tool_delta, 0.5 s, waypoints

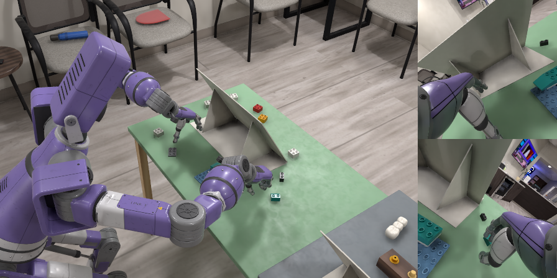R 162 1129 1052, 5 100 4, 81 -7 58, 32, tips 16 26 123, 24 74 125, 6 71 124, -10 40 65. L -89 1081 1298, 0 100 0, -75 0 -66, 96, tips 15 12 123, 24 -106 124, 7 -106 125, -10 -40 66. Base. Camera 1913, 0 65 76, 100 1 0

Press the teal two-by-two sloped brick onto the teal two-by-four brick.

R476553514507497567510t499493500i500501500m500503501r500499501 L500500500500500500500t500500501i500500500m500500500r500500500 B500500500
